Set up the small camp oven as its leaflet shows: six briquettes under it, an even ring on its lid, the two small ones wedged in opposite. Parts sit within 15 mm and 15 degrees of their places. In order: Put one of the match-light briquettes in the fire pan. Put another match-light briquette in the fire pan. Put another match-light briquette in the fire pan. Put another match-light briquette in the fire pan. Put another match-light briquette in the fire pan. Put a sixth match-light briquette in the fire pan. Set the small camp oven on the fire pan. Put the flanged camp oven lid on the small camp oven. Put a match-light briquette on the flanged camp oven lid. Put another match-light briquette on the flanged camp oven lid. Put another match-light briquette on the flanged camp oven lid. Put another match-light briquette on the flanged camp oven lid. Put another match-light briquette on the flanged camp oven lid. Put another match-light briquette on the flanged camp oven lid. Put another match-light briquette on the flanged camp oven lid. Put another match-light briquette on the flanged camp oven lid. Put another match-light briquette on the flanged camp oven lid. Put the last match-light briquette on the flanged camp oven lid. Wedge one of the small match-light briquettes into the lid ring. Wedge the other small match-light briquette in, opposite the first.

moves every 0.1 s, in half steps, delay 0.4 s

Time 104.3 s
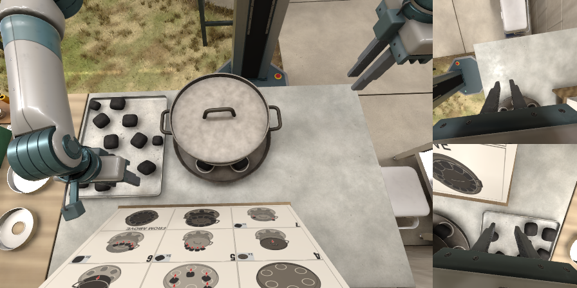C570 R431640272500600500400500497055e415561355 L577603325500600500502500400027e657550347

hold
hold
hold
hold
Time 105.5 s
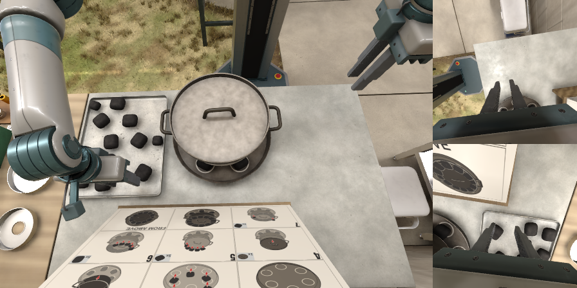C570 R431640272500600500400500497055e415561355 L577603325500600500502500400027e657550347

hold
hold
hold
hold
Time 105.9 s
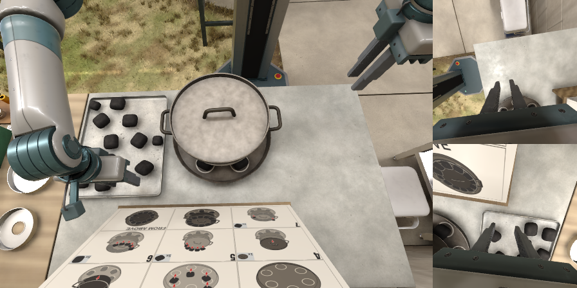C570 R431640272500600500400500497055e415561355 L577603325500600500502500400027e657550347

hold
hold
hold
hold
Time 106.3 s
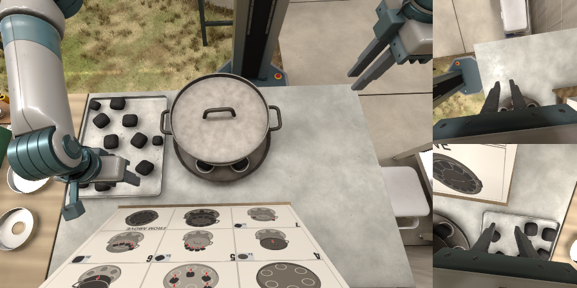C570 R431640272500600500400500497055e415561355 L577603325500600500502500400027e657550347

hold
hold
hold
hold
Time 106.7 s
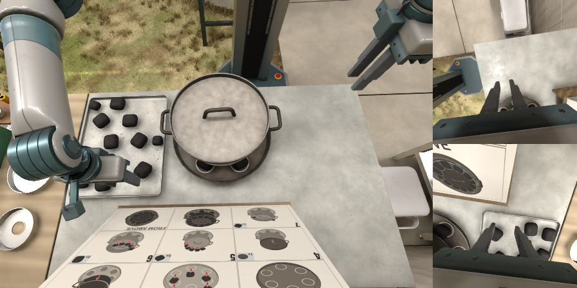C570 R431640272500600500400500497055e415561355 L577603325500600500502500400027e657550347

hold
hold
hold
hold
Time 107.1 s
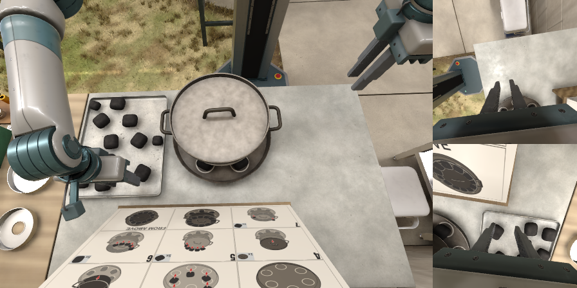C570 R431640272500600500400500497055e415561355 L577603325500600500502500400027e657550347

hold
hold
hold
hold
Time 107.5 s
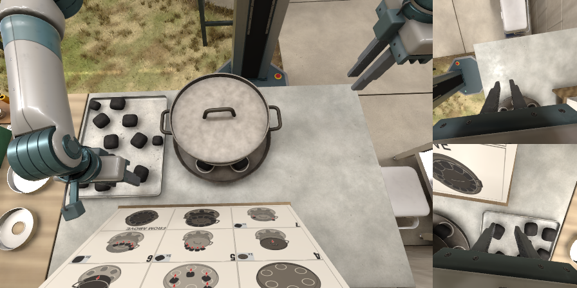C570 R431640272500600500400500497055e415561355 L577603325500600500502500400027e657550347

hold
hold
hold
hold
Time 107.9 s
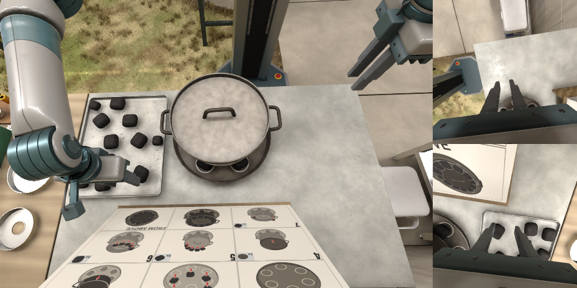C570 R431640272500600500400500497055e415561355 L577603325500600500502500400027e657550347

hold
hold
hold
hold
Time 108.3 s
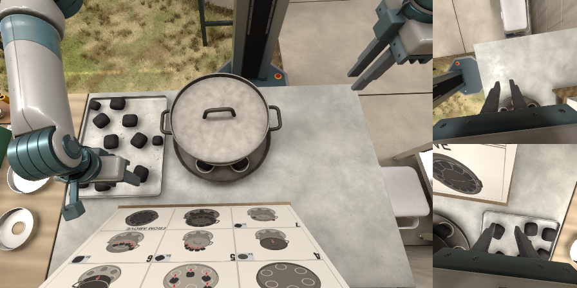C570 R431640272500600500400500497055e415561355 L577603325500600500502500400027e657550347

hold
hold
hold
hold
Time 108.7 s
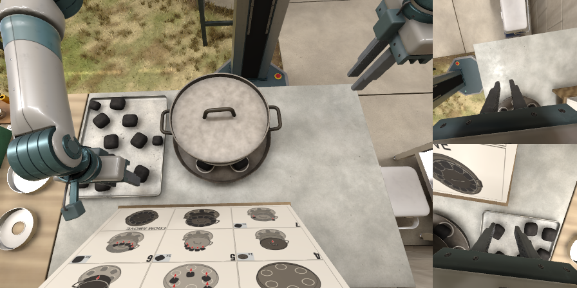C570 R431640272500600500400500497055e415561355 L577603325500600500502500400027e657550347

hold
hold
hold
hold
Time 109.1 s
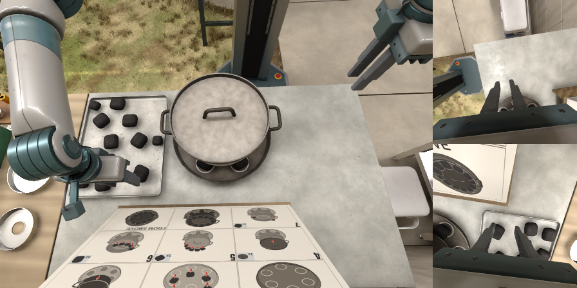C570 R431640272500600500400500497055e415561355 L577603325500600500502500400027e657550347

hold
hold
hold
hold
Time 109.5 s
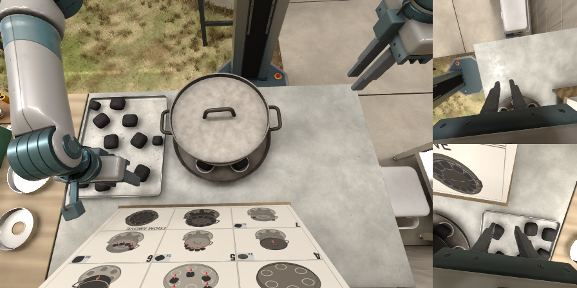C570 R431640272500600500400500497055e415561355 L577603325500600500502500400027e657550347

hold
hold
hold
hold
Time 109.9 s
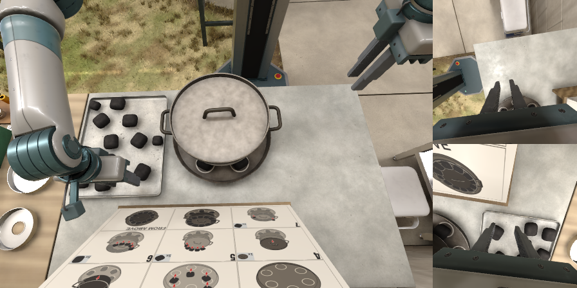C570 R431640272500600500400500497055e415561355 L577603325500600500502500400027e657550347

hold
hold
hold
hold
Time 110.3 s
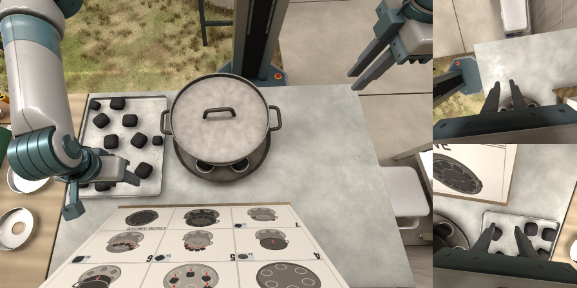C570 R431640272500600500400500497055e415561355 L577603325500600500502500400027e657550347

hold
hold
hold
hold
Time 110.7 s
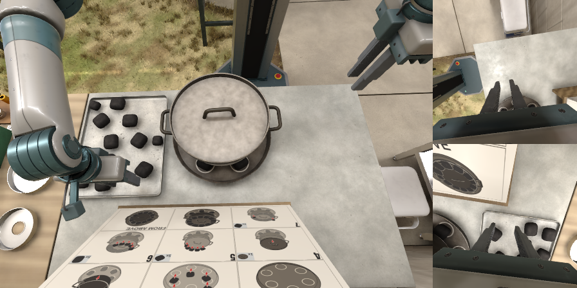C570 R431640272500600500400500497055e415561355 L577603325500600500502500400027e657550347

hold
hold
hold
hold
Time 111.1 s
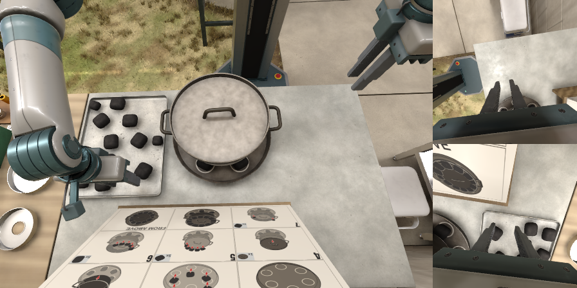C570 R431640272500600500400500497055e415561355 L577603325500600500502500400027e657550347

hold
hold
hold
hold
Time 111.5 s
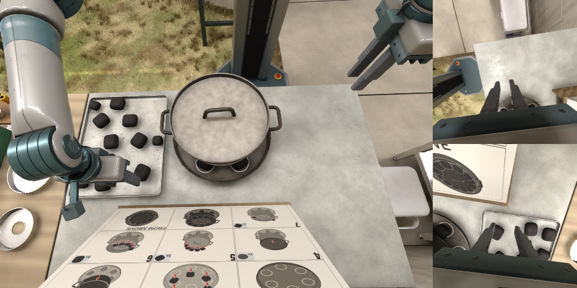C570 R431640272500600500400500497055e415561355 L577603325500600500502500400027e657550347

hold
hold
hold
hold
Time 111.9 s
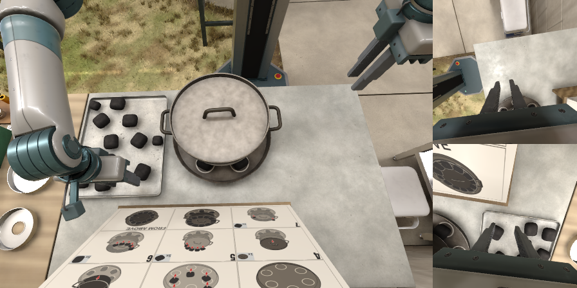C570 R431640272500600500400500497055e415561355 L577603325500600500502500400027e657550347

hold
hold
hold
hold
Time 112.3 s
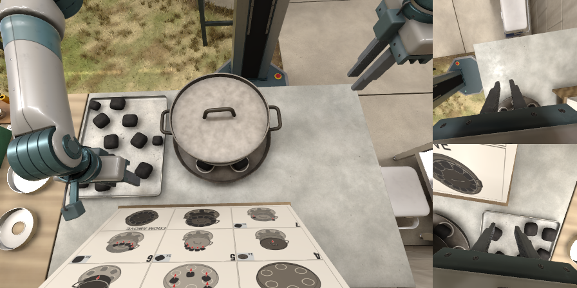C570 R431640272500600500400500497055e415561355 L577603325500600500502500400027e657550347

hold
hold
hold
hold
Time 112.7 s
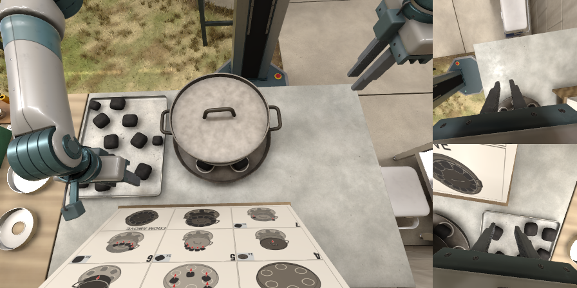C570 R431640272500600500400500497055e415561355 L577603325500600500502500400027e657550347

hold
hold
hold
hold
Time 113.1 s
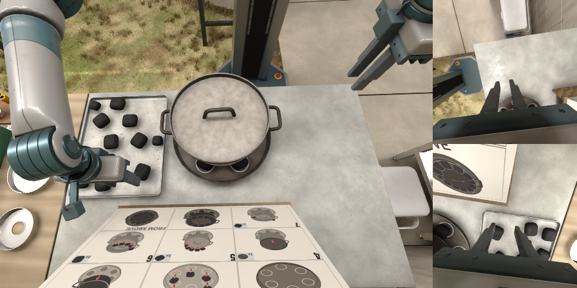C570 R431640272500600500400500497055e415561355 L577603325500600500502500400027e657550347

hold
hold
hold
hold
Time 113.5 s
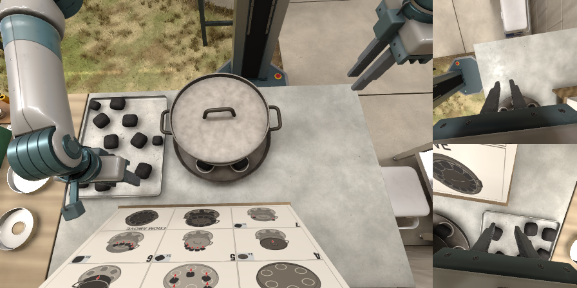C570 R431640272500600500400500497055e415561355 L577603325500600500502500400027e657550347

R503500526500506500500
R501502552500514500500
R500506591499536502500e436492562 Le498502499
R498510622500556500500e420490585
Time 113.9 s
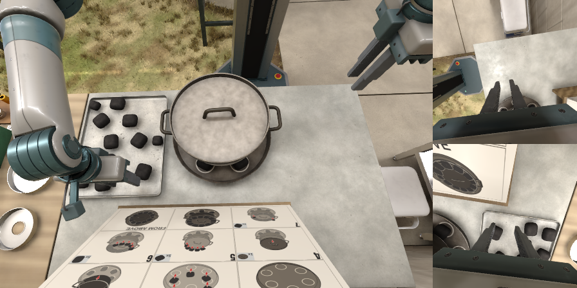C570 R431640272500600500400500497055e415561355 L577603325500600500502500400027e657550347

R501514643500572500500
R500516649501576498500
R502512628501560498500
R501508601501540498500
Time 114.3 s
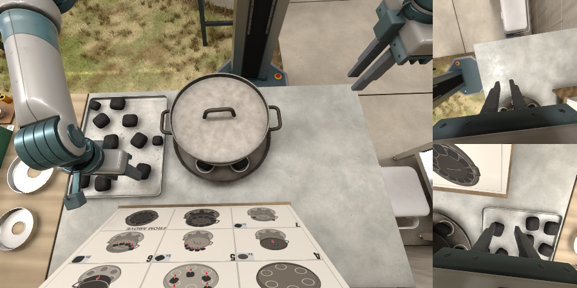C570 R431641278500600500400500505055e409561360 L577603324500600500502500400027e658550347

R505504563
R504502533503510499500
hold
hold
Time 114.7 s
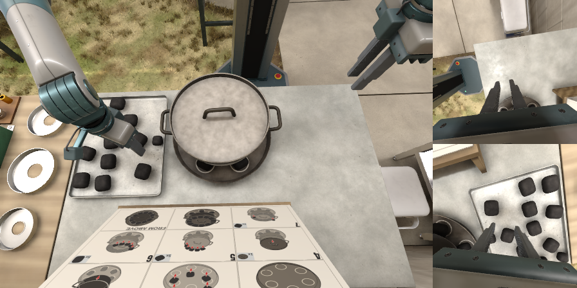C570 R431644300499600499409500542055e396560377 L577603325500600500502500400027e658550347

hold
hold
hold
hold
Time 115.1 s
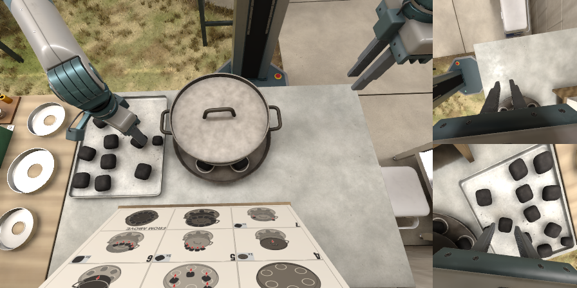C570 R431645307500600500413500550055e393561382 L577603325500600500502500400027e658550347

hold
hold
hold
hold
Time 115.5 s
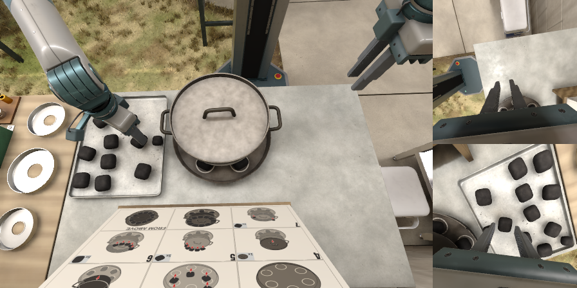C570 R431645308500600500413500550055e393561382 L577603325500600500502500400027e658550347

hold
hold
R501518503
R501536503
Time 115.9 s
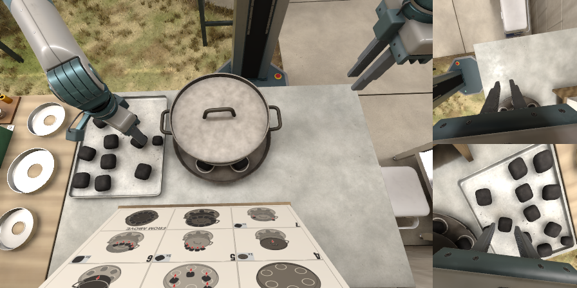C570 R431645308500600500413500550055e393561382 L577603325500600500502500400027e657550347

R501546503
R501540503
R501526503
hold
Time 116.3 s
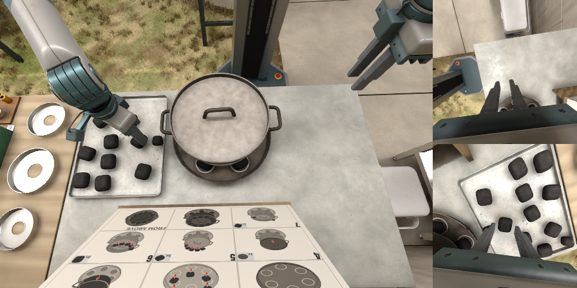C570 R431645308500600500413500550055e393561382 L577603325500600500502500400027e658550347

hold
hold
hold
R502498501498500499486
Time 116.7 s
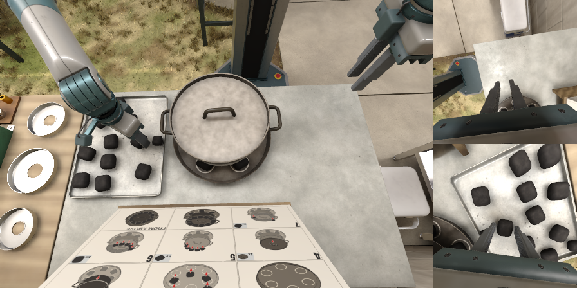C570 R431652308500600501413500550055e393564381 L577603325500600500502500400027e657550347

hold
hold
hold
R502496501500500500497
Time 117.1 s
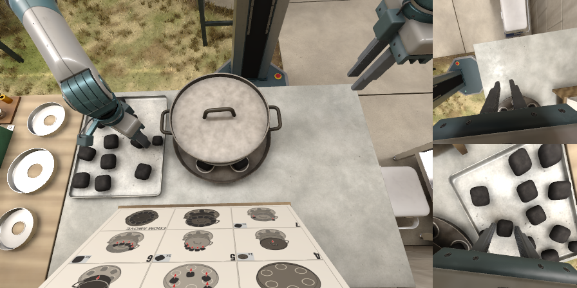C570 R431653308500600500413500550054e393564381 L577603325500600500502500400027e658550347

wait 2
R501476503e503486495
R504450502
R511410501
R523380503
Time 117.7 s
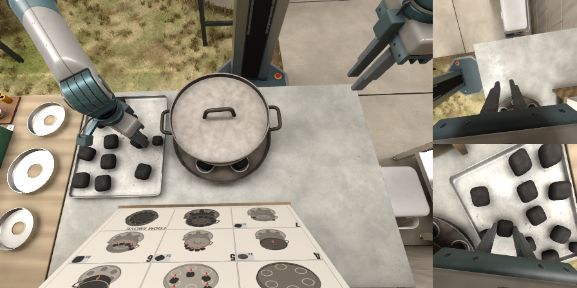C570 R431653308500600500413500550043e393564381 L577603325500600500502500400027e658550347

R540360500499498502500
R556354499e520444474
R570352499502496501500
R579356499502496501500
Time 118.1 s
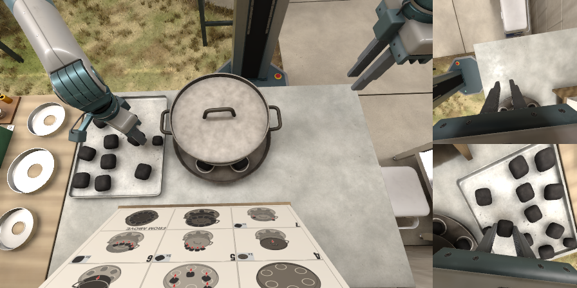C570 R432644308500600500413501550043e393561382 L577603325500600500502500400027e658550347

R595370498502496501500
R615392497500496500500
R636428496500496500500e566454425
R650458494500494500500
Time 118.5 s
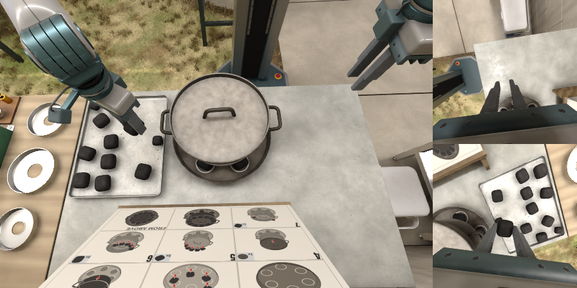C570 R440621307500600499413500549043e394553380 L577603325500600500502500400027e658550347

R659480494
R664492494501496498500
R665498495501496498500e601482412
R666498493501494498500
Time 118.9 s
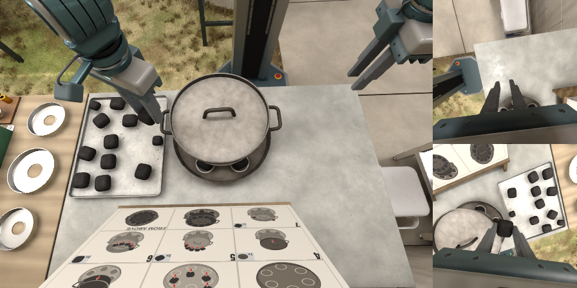C570 R459605306500600499412500547043e401545371 L577603325500600500502500400027e657550347

R666498493
R664500494500496500500
R656516495
R640534496e612508439
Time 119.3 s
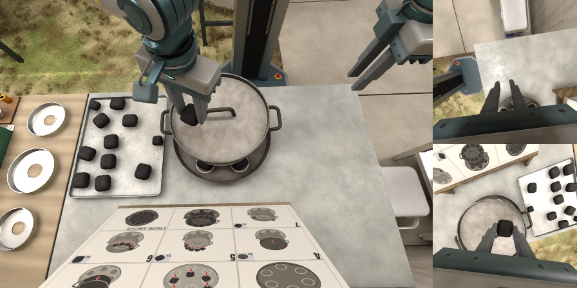C570 R484604304500600500411500545043e415541358 L577603325500600500502500400027e657550347

R599554498
R555564498
R521560499
R505550503
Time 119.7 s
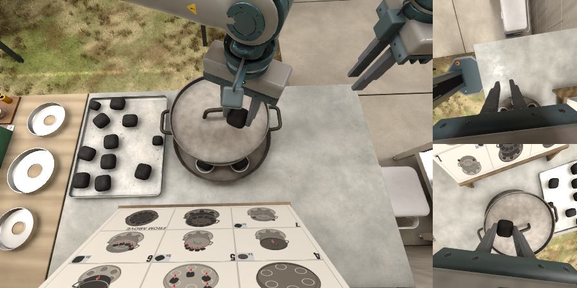C570 R510605303499600501410499543043e434539345 L577603325500600500502500400027e657550347

R501530503
hold
hold
R499500502498498499500
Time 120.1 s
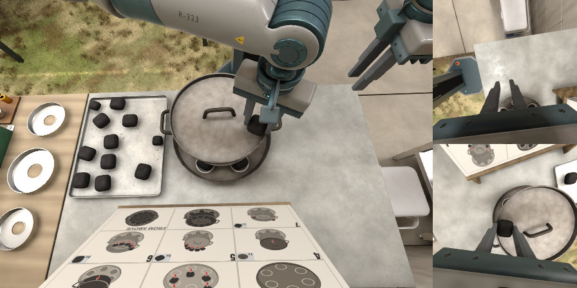C570 R520615302499600501410499543043e444542339 L577603325500600500502500400027e657550347

hold
hold
R499500502500500500512
hold
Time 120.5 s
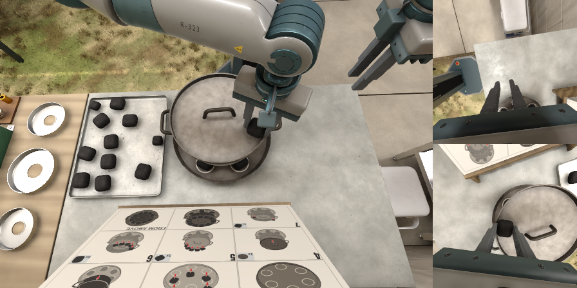C570 R520618302500600500410500543043e444544339 L577603325500600500502500400027e657550347

hold
hold
R501494503
R501474503
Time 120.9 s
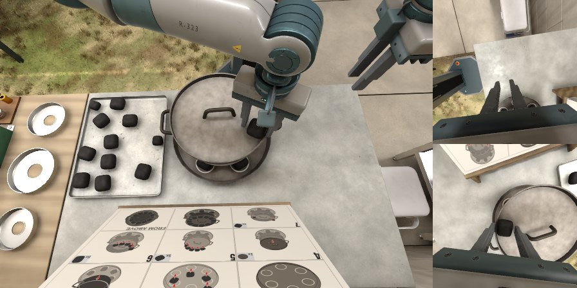C570 R520618302500600500409500542055e443545339 L577603325500600500502500400027e658550347

R494454504
R461438512500504500500
R422436522500510500500e438468536
R383452529500520500500e404476555
R358472535500530500500
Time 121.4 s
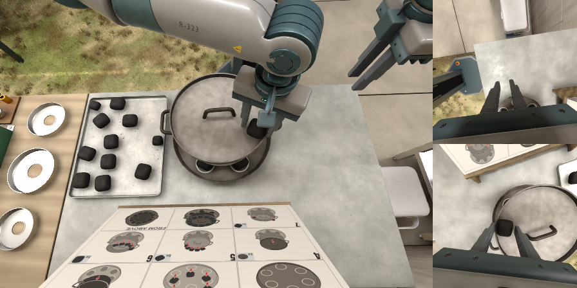C570 R520617302500600500409500542055e444544339 L577603325500600500502500400027e657550347

R345488539500540500500
R342496540502548501500
R342498540502550501500
R341498542502552501500e391514598
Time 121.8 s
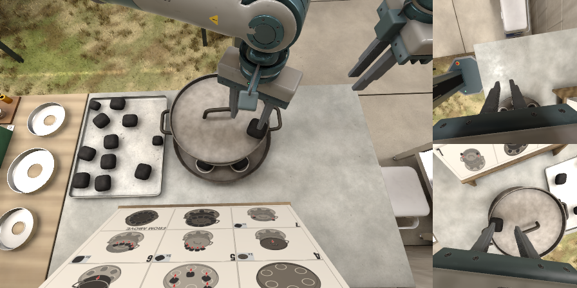C570 R511608304500600499411500546055e435539344 L577603325500600500502500400027e658550347

R339498541502552501500e398514603
R341500542500552500500
R344514541500552500500
R347532538502552501500
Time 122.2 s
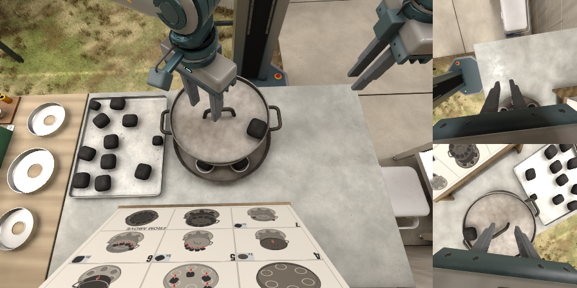C570 R485607310500600499425500566055e415541358 L577603325500600500502500400027e658550347

R358560535501554503500
R370582534501554503500
R379600532499552502500
R385608530499548502500e464540574
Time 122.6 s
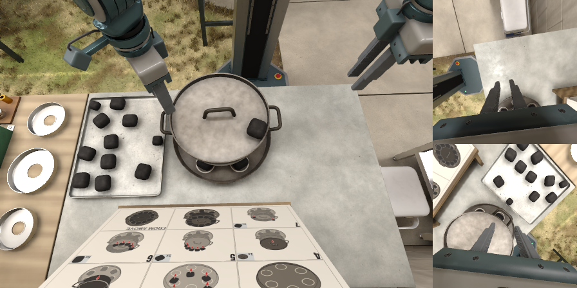C570 R460608316501600499447501585055e398544376 L577603325500600500502500400027e658550347

R397616527500540500500
R415616523500530500500
R441602516499520502500
R465582512
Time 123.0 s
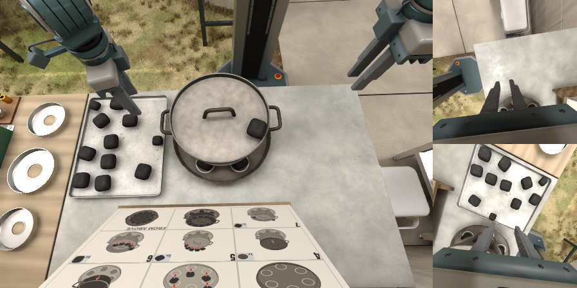C570 R438619321500600500474500597055e388552391 L577603325500600500502500400027e658550347

R486550506
R496524504
hold
hold
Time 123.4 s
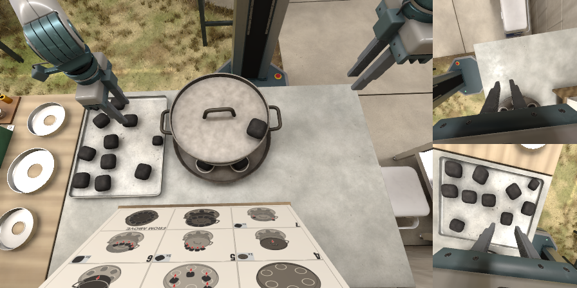C570 R423638325501600500494500600055e384558400 L577603325500600500502500400027e657551347

hold
hold
R501518503
R503536504
